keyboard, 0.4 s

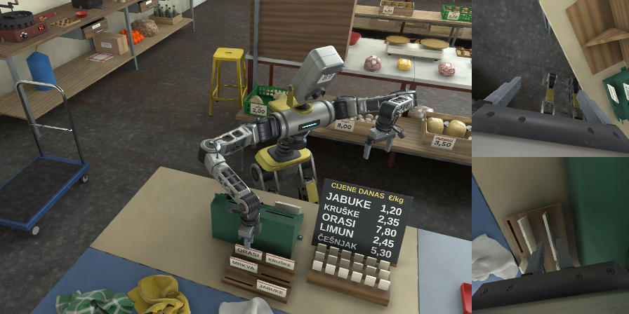R 46 1117 962, 0 100 -1, 36 1 93, 24. L 607 938 1314, 0 100 0, -90 0 -44, 110. Base. Camera 1235, 0 59 81, 100 0 0

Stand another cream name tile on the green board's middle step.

R> f14
